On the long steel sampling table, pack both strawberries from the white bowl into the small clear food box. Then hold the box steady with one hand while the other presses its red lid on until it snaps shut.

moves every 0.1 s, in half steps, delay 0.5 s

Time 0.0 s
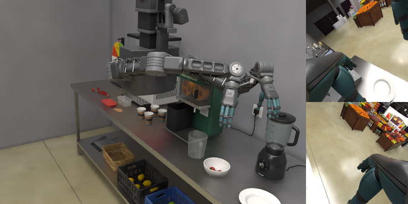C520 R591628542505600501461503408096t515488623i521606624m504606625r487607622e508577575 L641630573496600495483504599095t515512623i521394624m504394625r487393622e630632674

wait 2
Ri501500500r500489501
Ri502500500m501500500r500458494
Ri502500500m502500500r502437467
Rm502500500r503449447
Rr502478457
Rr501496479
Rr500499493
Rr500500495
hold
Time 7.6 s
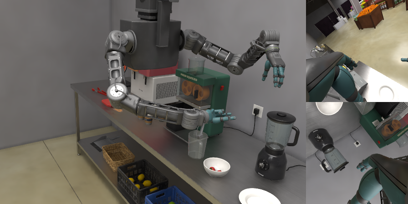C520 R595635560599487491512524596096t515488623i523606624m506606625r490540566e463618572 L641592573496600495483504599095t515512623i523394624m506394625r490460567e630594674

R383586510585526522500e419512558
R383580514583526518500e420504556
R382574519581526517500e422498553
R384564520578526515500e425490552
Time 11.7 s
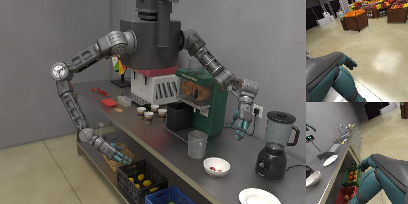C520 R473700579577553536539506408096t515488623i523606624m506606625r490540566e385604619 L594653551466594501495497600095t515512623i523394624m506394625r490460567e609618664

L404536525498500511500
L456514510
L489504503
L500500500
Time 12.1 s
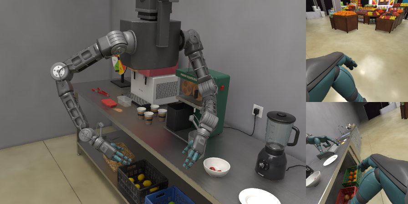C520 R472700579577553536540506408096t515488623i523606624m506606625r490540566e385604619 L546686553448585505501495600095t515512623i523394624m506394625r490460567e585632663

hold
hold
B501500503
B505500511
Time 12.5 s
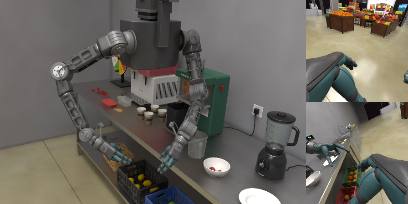C520 R472700579577553536540506408096t515488623i523606624m506606625r490540566e385604619 L518698560439579505502496600095t515512623i523394624m506394625r490460567e575636665

B511500523
B518500535
B523500545
B527499554
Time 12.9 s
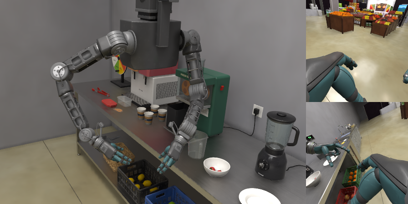C520 R472700579577553536540506408096t515488623i523606624m506606625r490540566e385604619 L517698560439579505502496600095t515512623i523394624m506394625r490460567e575636665

B531497562
B535495569
B538493574
B540491578
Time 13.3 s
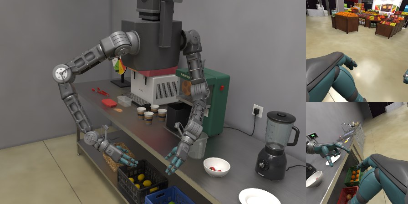C520 R480700574574553541545506411096t515488623i523606624m506606625r490540566e391604609 L526698557439579501496496600095t515512623i523394624m506394625r490460567e577636666

B541489580
B540486580
B537483578
B534483575
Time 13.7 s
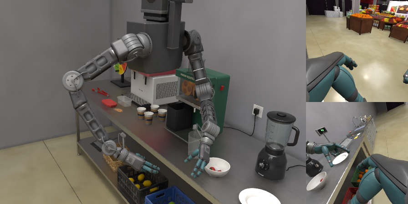C520 R505700560566553553560506420096t515488623i523606624m506606625r490540566e411604578 L553698552440579490478496598095t515512623i523394624m506394625r490460567e584636668

B531483570
B527482563
B522483555
B517486546
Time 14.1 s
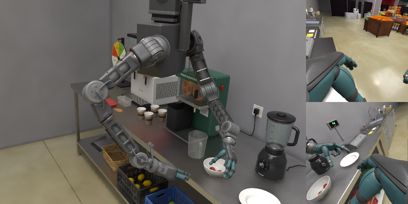C520 R543700545549553569579505439096t515488623i523606624m506606625r490540566e442604542 L592698551445579474454496588095t515512623i523394624m506394625r490460567e590636670

B513489536
B509492525
B505496513
hold
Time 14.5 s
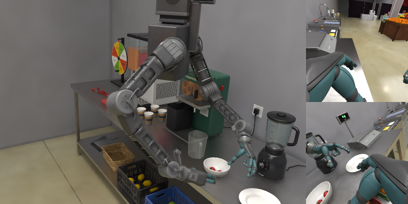C520 R570700539535553577590506456096t515488623i523606624m506606625r490540566e474604515 L617698554451579464437496577095t515512623i523394624m506394625r490460567e591636671

hold
hold
hold
hold
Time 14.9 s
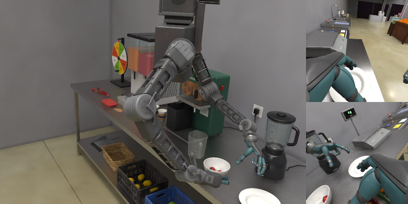C520 R582700538527553580593506465096t515488623i523606624m506606625r490540566e492604503 L627698557454579459430496571095t515512623i523394624m506394625r490460567e591636671

hold
Le511496505
Le530486512
Le546476517
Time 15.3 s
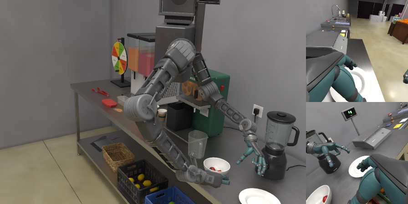C520 R583700538527553580594506465096t515488623i523606624m506606625r490540566e493604503 L627698557455579459429496571095t515512623i523394624m506394625r490460567e591636671

Le550472515
Le549470509
Le548468506
Le547466504
Le545464500
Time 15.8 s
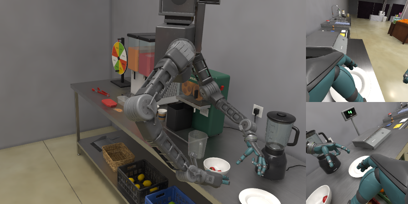C520 R583700538527553580594506465096t515488623i523606624m506606625r490540566e493604502 L627698557455579459429496571095t515512623i523394624m506394625r490460567e594635673

Le541462495
Le539460491
Le538460488
Le535460486
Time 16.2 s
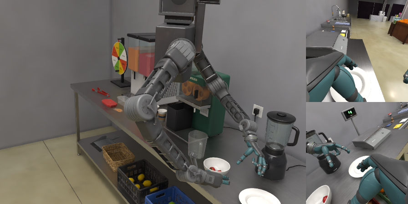C520 R583700538527553580594506465096t515488623i523606624m506606625r490540566e493604502 L627698557455579459429496571095t515512623i523394624m506394625r490460567e604629675

R501502498498500499500t500510501i500486501m500489500 L502502501499498497500t500490501i500514501m500511500e516480493
R501506494496500495500t500512501i500485501m500488500 L504508500499492490500t500488501i500515501m500512500e482520510
R501508491493502493500t500513501i501487500m500488500 L502518501499488483500t500487501i501513500m500512500
R501508491493502493500t500512500i501489500m500488500 L501524506498484477500t500488500i501511500m500512500
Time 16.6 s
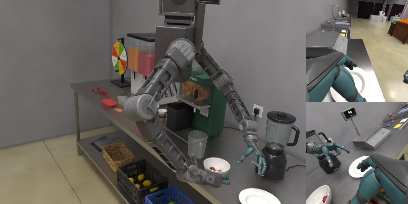C520 R583700538527553580594506465096t515488623i523606624m506606625r490540566e493604503 L627698557455579459429496571095t515512623i523394624m506394625r490460567e613621674

R501506491494502494500t500513500i500488500m500488500 L502526515500480474500t500487500i500512500m500512500
R501504494496500495500t500512500i500488500m500488500 L489528533502476473500t500488500i500512500m500512500
Rt500511500i500495500m500488500 L473528551505476473500t500489500i500505500m500511500
Rt500504500i500495500m500495500 L457528572509476475500t500497500i500504500m500505500
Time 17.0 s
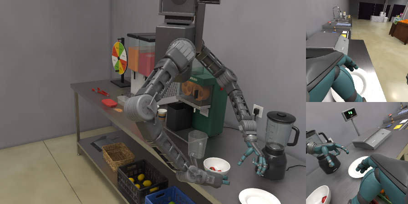C520 R583700538527554580594504465090t515493624i523597626m506600625r490540566e493605503 L628698557456580458429498570090t515507624i523403626m506400625r490460567e616618673

Rt500502500m500495500 L449524582509476478500t500498500m500504500
Rt500503500 L443522584510476480500t500501500i500501500m500501500
Rt500502500i500498500 L441522583512478481500t500492499i500504499m500505499r500499498e374514544
Rt501512498i499494499m500494498r500501498 L439520582513478482500t500499500i500501500m501501500r500499500e382504538
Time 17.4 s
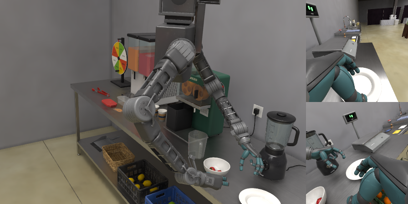C520 R583702536531556577593498464059t515509624i524581625m506585625r490540566e491607506 L629703559475585454421510560058t515491624i524419625m506415625r490460567e596634679

Rt500504499i500498499m500497499r500501500 L440518581512478481500t500492499i500504500m500504499r500500499e388494532
Rt500499500i500502500m500501500r500500501 L440520581512480481500t500501500i500499500m500499500r500500501
L446520575512480481500
L459514559510484485500
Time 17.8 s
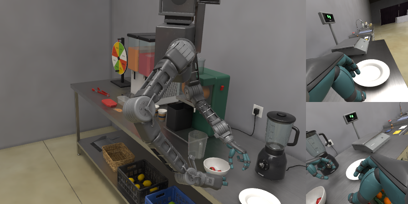C520 R583702535531556577593498464045t515516624i524575625m506576625r490540566e491607506 L620709575498590456414521547045t515485624i524424625m506423625r490460567e567644690

L471508539506490490500
L489504521
hold
hold
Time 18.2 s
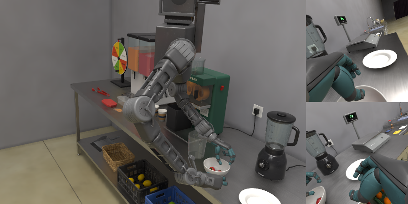C520 R583702535531556577593498464035t515522624i523572625m506572624r490541566e491607506 L607714595518593467410529533036t515479624i524427625m506427625r490460566e544643698

L502500501500498500500
L504496512494496506500
R501498503t500499500i500501500m500501500 L509492524488494511500
R508494517497490498500 L514490537483490516500
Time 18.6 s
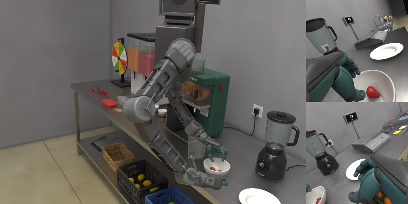C520 R583702535531556577593498464040t515519624i523575625m506574625r490540566e491607506 L600716605527592473410534527040t515481624i524425625m506425625r490459566e535641701

R514490530493480496500 L516488543478488517500
R522486540491472492500 L521486546477486518500
R526484549489466491500 L520486548477486518500e508486547
R527482552486464492500 L518486547477488518500
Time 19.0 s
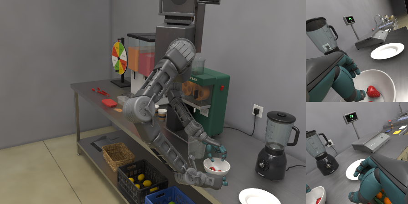C520 R583702535531556577593498464040t515519624i523575625m506574625r490540566e491607506 L601716606526592472409533525040t515481624i524425625m506425625r490459566e535640702

R527482552486464492500 L518488547477488518500
R526482554489466491500 L516488546478488520500
R528482553489466491500 L516488543479488518500
R526482554488464493500 L514490535484490514500
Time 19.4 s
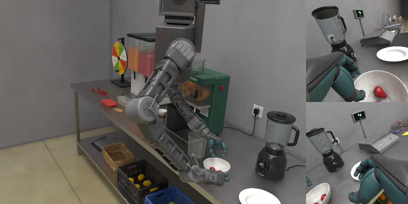C520 R585701540525558578596495473042t515518624i524575625m506575625r490540566e495607503 L603714613519591462405526515041t515481624i524425625m506425625r490459566e534638710

R525482551488464493500 L508494521486494510500
R527482552488466493500 L505496510
R527482555487466490500 L501500506499498502500
R524482555487464490500 L500500500
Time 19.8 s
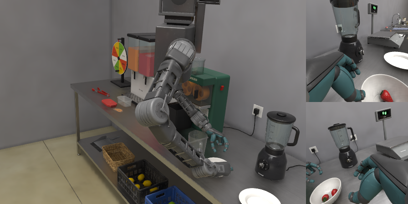C520 R591697552507565576599486503042t515518624i524575625m506575625r490540566e505606497 L607710623510584447401512501041t515481624i524425625m506425625r490459566e536634720

R524482553488464493500
R526482554488464493500e560508502
R524482555487466490500
R524484555487466490500
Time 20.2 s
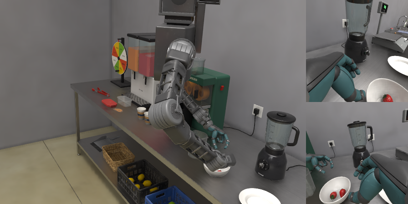C520 R596693563492572569594482530042t515518624i524575625m506575625r490540566e518606493 L609709628506579439400504495041t515481624i524425625m506425625r490459566e537632725

R526484554489464491500
R522494551489464491500 L500500500
R514508549492464490500
R505526545497464489500
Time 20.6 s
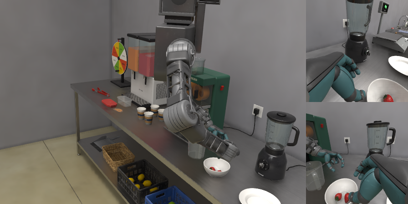C520 R601690575480579559581480555042t515518624i524575625m506575625r490540566e531607492 L609708628506580440400504494041t515481624i524425625m506425625r490459566e537632725

R499544539501466487500
R491562534505466484500
R486574529508466486500
R486580527508466486500
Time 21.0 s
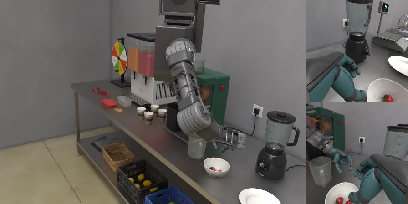C520 R605688586472585545563480575042t515518624i524575625m506575625r490540566e544610496 L609709628506580440400504494041t515481624i524425625m506425625r490459566e537632725

R487578525508468486500
R489562521507474488500
R492544514505482492500
R496524507
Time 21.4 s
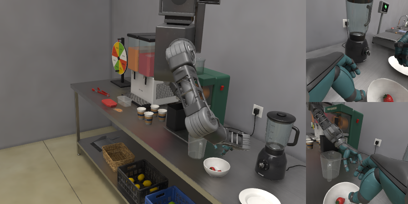C520 R606695593470587538542477588042t515518624i524575625m506575625r490540566e552619505 L609709628506580440400504494041t515481624i524425625m506425625r490459566e537632725

R499508502499498497500
hold
R498500499500500500500
R497502501500500500500
